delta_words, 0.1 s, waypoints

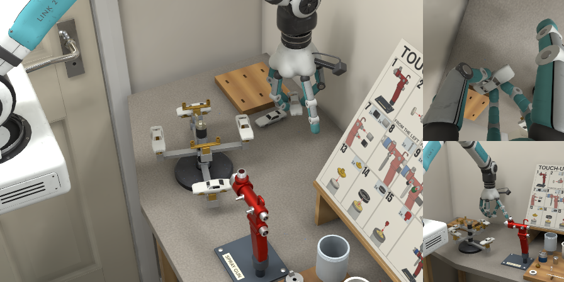R 134 928 1176, 0 100 0, -100 0 -4, 26, tips 0 -20 146, 96 -31 142, 12 17 145, -12 18 145, -99 -33 140. Base. Camera 1030, -3 66 75, 100 4 0

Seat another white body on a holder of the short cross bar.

R left 36 up 32 near 29 cw 17 close 15t500508496i496501502m498493497r502495498l503501502 B501500500
